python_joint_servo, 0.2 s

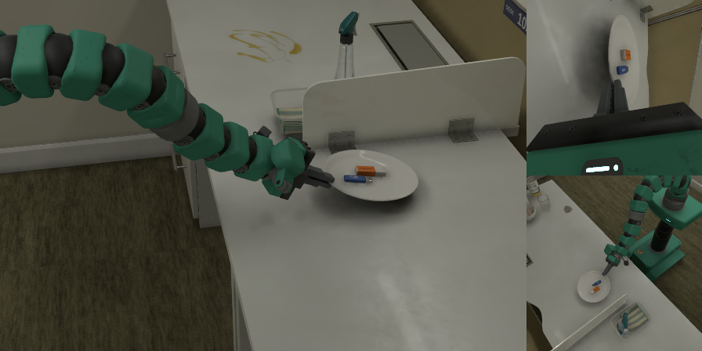R joints -31 17 25 23 -6 -9 60, 793 140 803, 84 17 -51, 50 7 86, 3. Torso joints 223. Camera 412 -1274 1778, 15 82 -55, 98 -18 -1
arm.servo_j([-0.540, 0.292, 0.441, 0.403, -0.099, -0.157, 1.043])
arm.gripper.move(0.003)
torso.move(0.223)

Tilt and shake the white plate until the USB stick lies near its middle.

arm.servo_j([-0.556, 0.304, 0.478, 0.416, -0.232, -0.208, 1.091])
arm.gripper.move(0.000)
